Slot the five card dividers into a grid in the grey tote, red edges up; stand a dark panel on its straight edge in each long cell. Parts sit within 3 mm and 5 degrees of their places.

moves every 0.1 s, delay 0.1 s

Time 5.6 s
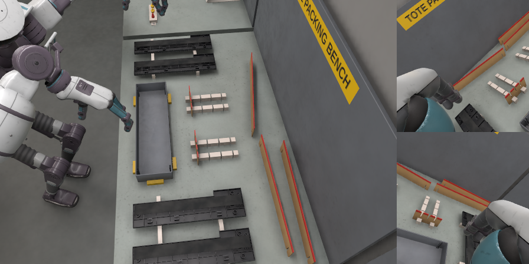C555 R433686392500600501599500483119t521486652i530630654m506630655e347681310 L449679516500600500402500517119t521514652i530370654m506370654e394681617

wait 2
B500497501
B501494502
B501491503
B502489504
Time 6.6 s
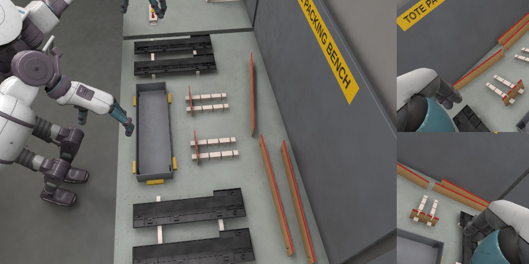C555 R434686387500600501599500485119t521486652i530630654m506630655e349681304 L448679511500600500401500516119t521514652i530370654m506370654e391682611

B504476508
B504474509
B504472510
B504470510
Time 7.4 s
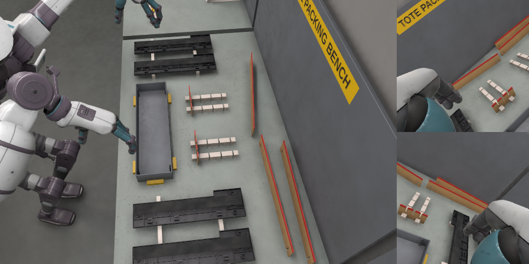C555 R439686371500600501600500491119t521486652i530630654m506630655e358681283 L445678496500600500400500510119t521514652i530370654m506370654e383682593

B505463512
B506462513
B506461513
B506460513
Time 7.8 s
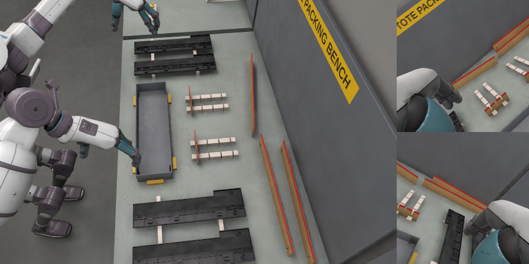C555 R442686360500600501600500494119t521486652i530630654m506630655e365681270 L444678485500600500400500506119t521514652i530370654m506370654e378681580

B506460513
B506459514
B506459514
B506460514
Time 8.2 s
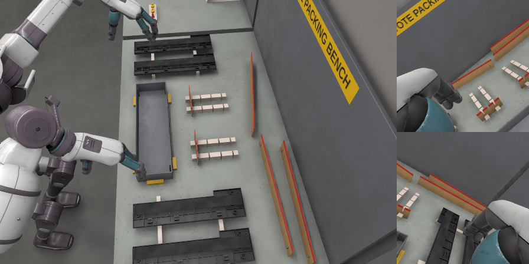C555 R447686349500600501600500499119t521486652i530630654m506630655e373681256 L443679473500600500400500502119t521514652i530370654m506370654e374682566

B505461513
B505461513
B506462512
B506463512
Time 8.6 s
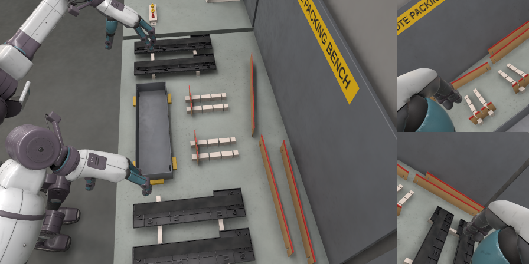C555 R451686338500600501600500503119t521486652i530630654m506630655e381681242 L442679463500600500400500498119t521514652i530370654m506370654e369682552

B505464512
B505465512
B505467511
B504469510
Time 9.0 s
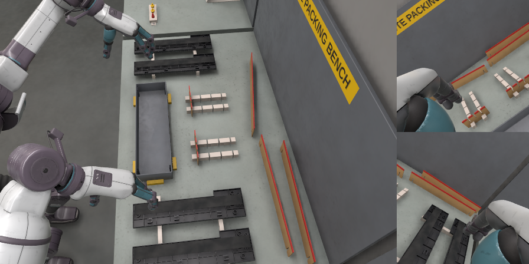C555 R456686328500600501600500506119t521486652i530630654m506630655e389681230 L443678452500600500400500495119t521514652i530370654m506370654e366682539

B504471510
B504472509
B504474509
B503477508
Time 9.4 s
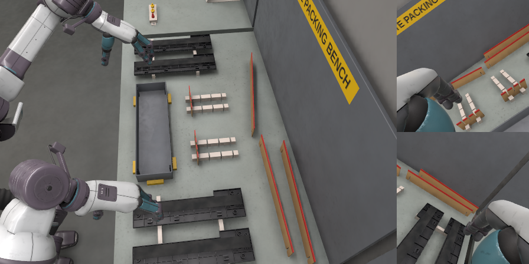C555 R460686320500600501600500509119t521486652i530630654m506630655e396681220 L443679444500600500400500492119t521514652i530370654m506370654e364681529

B503480507
B502482506
B502484505
B502487504
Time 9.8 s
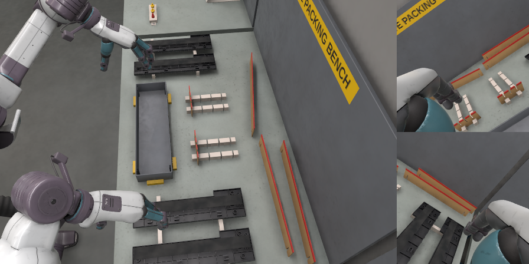C555 R462686315500600501599500511119t521486652i530630654m506630655e401681213 L443679439500600500401500490119t521514652i530370654m506370654e363681521

B501490503
B501493502
B501495502
hold
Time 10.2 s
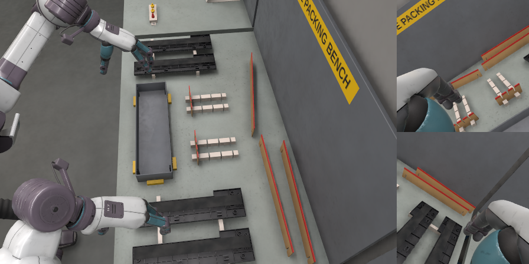C555 R464686313500600501599500512119t521486652i530630654m506630655e404681209 L443678436500600500401500489119t521514652i530370654m506370654e362681517

hold
hold
hold
hold
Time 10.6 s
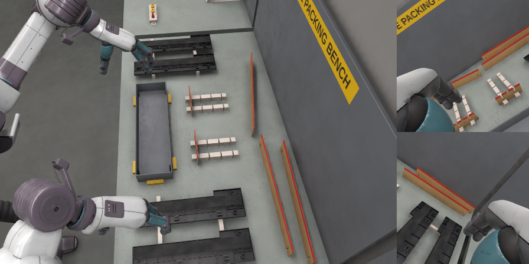C555 R464686313500600501599500512119t521486652i530630654m506630655e404681209 L443679436500600500401500489119t521514652i530370654m506370654e362681517

Le493493501
Le487488502
Le488488501
Le490489500
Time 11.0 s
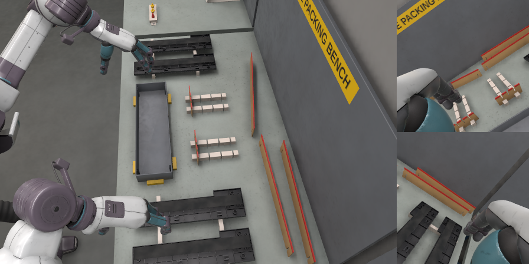C555 R464686313500600501599500512119t521486652i530630654m506630655e404681209 L443679436500600500401500489119t521514652i530370654m506370654e360679517

Le489488500
Le488488500
Le489489500
hold
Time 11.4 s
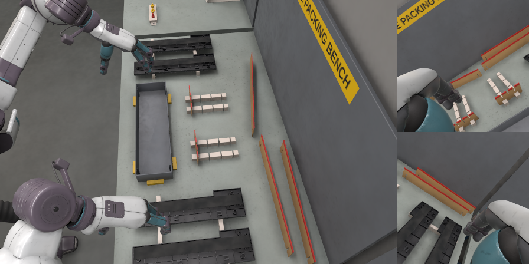C555 R464686313500600501599500512119t521486652i530630654m506630655e404681209 L444679436500600500401500489119t521514652i530370654m506370654e355674517

hold
hold
hold
hold
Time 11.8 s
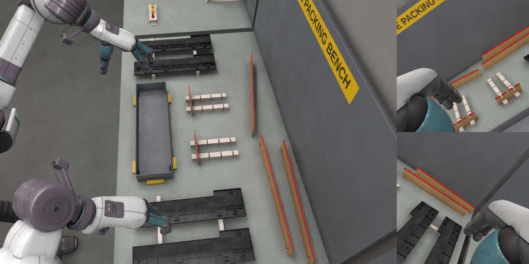C555 R464686313500600501599500512119t521486652i530630654m506630655e404681209 L443679436500600500401500489119t521514652i530370654m506370654e354672517

hold
R495500491 L507508505t500497501i500503501m500503500
R490500481 L516518510t500494501i500507501m500507500e505515503
R485500470 L526528514500500499500t500490501i500510501m500510500
R481500462 L532534518t500489501i500510500m500511500
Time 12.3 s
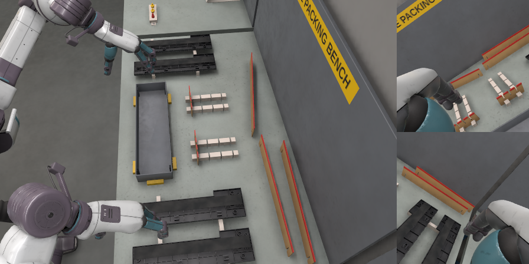C555 R462686310500600501599500512119t521486652i530630654m506630655e401682206 L446681437500600500401500489119t522512652i530372654m506371654e354675518

R479500458 L534537520500500498500t500489500i500509500m500511500
R479500459 L534538520t500490500i500510500m500511500
R483500468e468510483 L535538520501500498500t500490500i500510500m500511500e503514503
R489500478 L536538520501500498500t500490500i500510500m500511500e503512502
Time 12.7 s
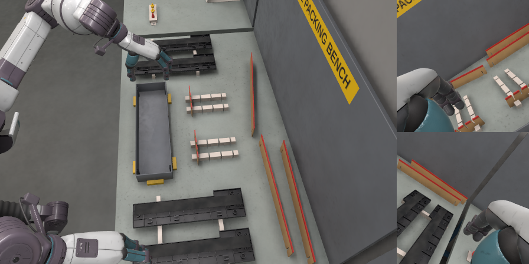C555 R453686292501600501599499512119t521486652i530630654m506630655e386689196 L461697446501600500401501489089t522497653i530387655m506387654e356683519

R495500490 L536539521500500498500t500489500i500510500m500511500e504511501
L536539521500500498500t500490500i500511500m500511500
R501500501 L536538521500500497500t500491500i500511500m500511500
L535539521t500491500i500511500m500511500
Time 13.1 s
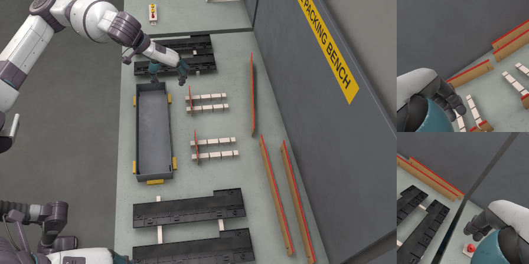C555 R450686286501600501599499512119t521486652i530630654m506630655e380690193 L476713455503600500401503489063t522484653i530400655m506401655e359688519

L533539519501500497500t500491500i500511500m500511500
L529539516t500491500i500511500m500511500e509510498
L519534511t500490500i500511500m500511500
L509526505t500489500m500511500
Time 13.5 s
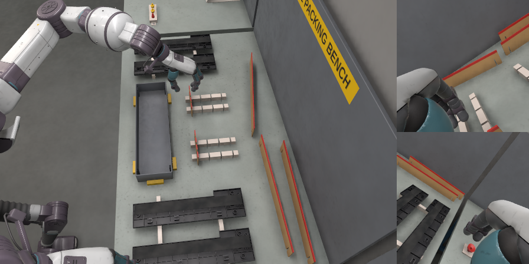C555 R451686286500600501599500512119t521486652i530630654m506630655e380690193 L490730463505600501401505489039t522474654i530414655m506415655e363694519

L503515501t500489500i500507500m500505500
Lt500498499i500504499
Lt501489496i500512497m500505498
Lt500498500i500502500m500502500
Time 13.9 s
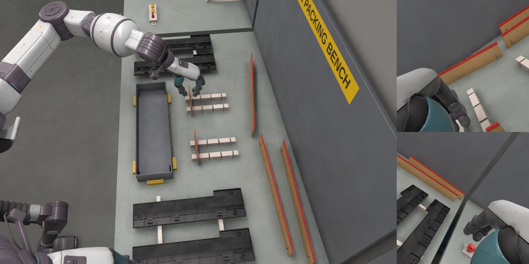C555 R451686286500600501599500512119t521486652i530630654m506630655e380690193 L493737465506600501401506489019t522463654i530423655m506424655e364696519

L500500500
L500505500t499501502
L500513499499499500500t500495499i500505499m500503499
L501519499t501490497i500509498m500505499
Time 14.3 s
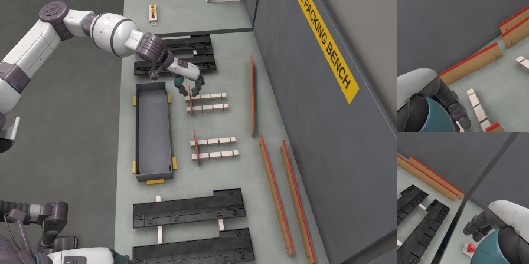C555 R451686286500600501599500512119t521486652i530630654m506630655e380690193 L493738465506600501401506489013t522460653i530426655m506426655e363696519

L501520499500499500500t500498500i500503500m500503500
L500514499t499499501i500502501m500504501
Lt499506502i500497501m500504501
L500501500m500505500
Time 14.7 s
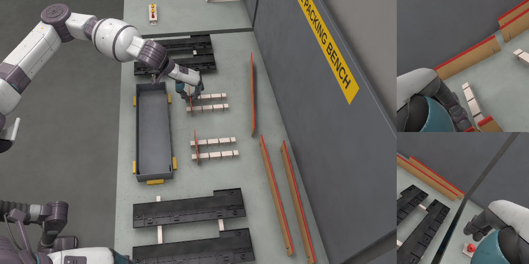C555 R451686286500600501599500512119t521486652i530630654m506630655e380690193 L493745464506600500401506487004t522455653i530431654m506430654e364699519

Lt500496499i500503499m500501499
Lt501489497i500508498m500502498
Lt501484496i500511497m500503498
Lt501487496m500504498
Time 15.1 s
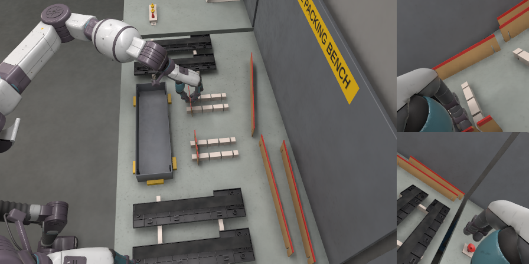C555 R451686286500600501599500512119t521486652i530630654m506630655e380690193 L493745464506600500401506487003t521456653i530432654m506433655e364699519

hold
Li499508497m500505498
L500494500
L500485500e500493500
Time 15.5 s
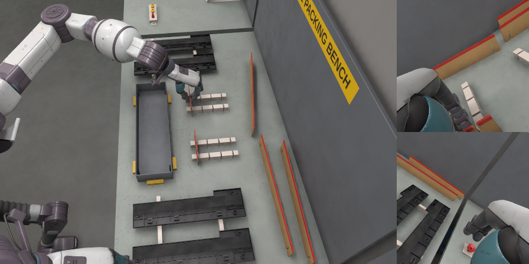C555 R451686286500600501599500512119t521486652i530630654m506630655e380690193 L493745464506600500401506487000t522453653i530434654m506433654e364699519

L500474500e500489498
L499465500e501488498
L496460501500504500500e496488500
L492459503500509500500
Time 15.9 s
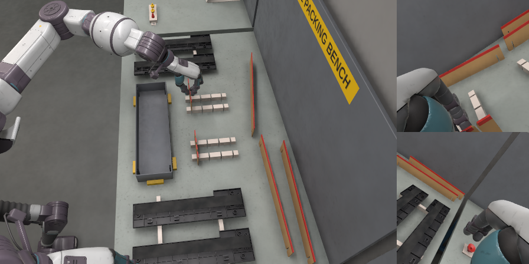C555 R451686286500600501599500512119t521486652i530630654m506630655e380691193 L493733464506600500401506488000t521453653i529434654m505434654e364695519

L487469506500513500500
L483487507500516500500
L482499508500518500500
L482503508500519500500
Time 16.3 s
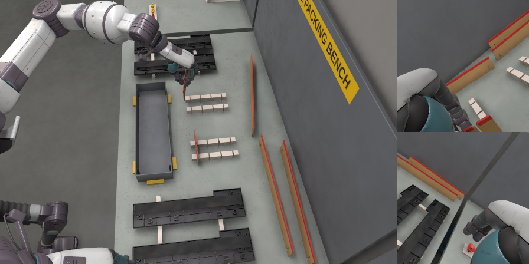C555 R450686286500600501599500512119t521486652i530630654m506630655e380691193 L487723466507600500401507509000t521453653i529434654m505434654e358694520

L482503508499519501500
L482503507499519501500
L482502507500519500500
L482503508500519501500
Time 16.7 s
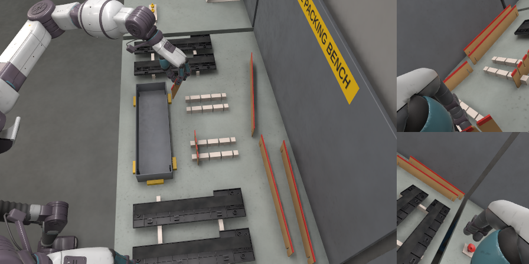C555 R451686286500600501599500512119t521486652i530630654m506630655e380691193 L479724469507600498407507536000t521453653i529434654m505434654e350697523

L482504508499519501500e489503502
L482503508499519501500e490501502
L481502507500519501500
L481503507500519501500
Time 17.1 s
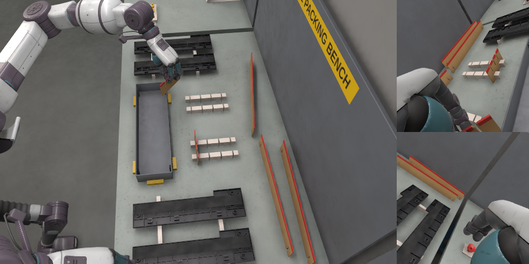C555 R451686286500600501599500512119t521486652i530630654m506630655e380691193 L471724472506600496421507561000t521453653i529434654m505434654e345699524

L482504507499519501500
L482504508499519501500
L482504508500519501500
L482503507500519501500
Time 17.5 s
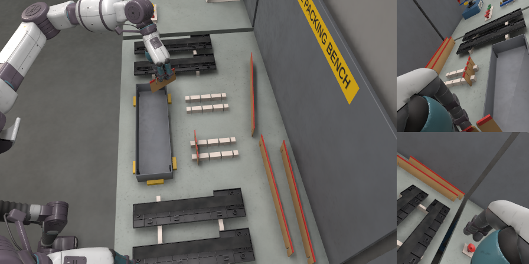C555 R451686286500600501599500512119t521486652i530630654m506630655e380691193 L463726475505600494441508580000t521453653i529434654m505434654e342701525

L482503507500519502500
L482503507500519502500
L482503507500520501500
L483503507500519501500e503499500
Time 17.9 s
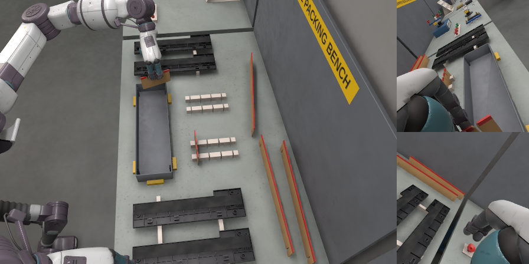C555 R451686286500600501599500512119t521486652i530630654m506630655e380691193 L455726478504600493466508594000t521453653i529434654m505434654e342702525

L485503505500516502500e504497500
L489502504501512502500
L493502503501508501500
hold
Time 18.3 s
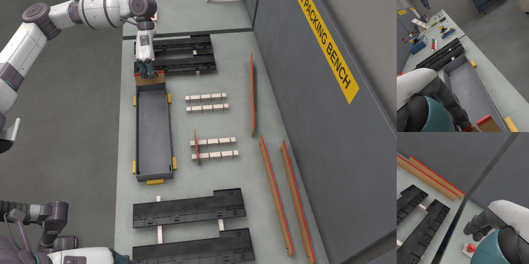C555 R451686286500600501599500512119t521486652i530630654m506630655e380691193 L449727480502600493487507599000t521453653i529434654m505434654e343702525

hold
hold
L501505499501500502500t500488496i500509496m501503498
L501510498
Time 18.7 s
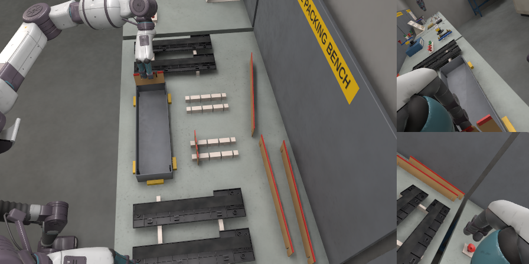C555 R451686286500600501599500512119t521486652i530630654m506630655e380691193 L449727480501600493488507599000t521453653i529434654m505434654e343702525

L501513499
L500512500
L500511500
L500510500
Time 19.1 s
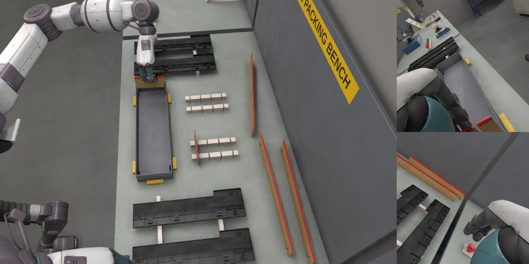C555 R451686286500600501599500512119t521486652i530630654m506630655e380691193 L449733480500600494488506599000t521453653i530435654m506433654e344703525

L500506500
hold
hold
L501494501
